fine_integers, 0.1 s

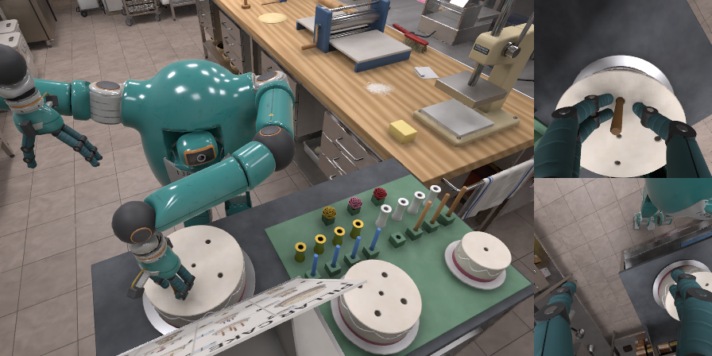R 261 -278 297, 0 0 -100, 0 100 0, 126, tips 0 -75 146, 12 74 147, -12 74 147. L 511 -30 125, 0 3 -100, -43 -90 -3, 26, tips 0 22 145, 12 -21 146, -12 -21 146. Base. Camera 854 168 786, -71 4 -71, 8 100 -2
26065,-27791,29711,-5,31395,13,12610,0,-7490,14558,1152,7364,14673,-1151,7364,14673,51083,-3045,12461,-30307,6881,119,2564,0,2177,14535,1151,-2108,14636,-1152,-2085,14637,0,0,0

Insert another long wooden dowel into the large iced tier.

26090,-27782,29694,-4,31395,13,12610,0,-7487,14560,1152,7360,14675,-1151,7360,14675,51082,-3045,13061,-30307,6882,120,2615,0,2189,14532,1152,-2093,14636,-1151,-2098,14638,0,-1,0
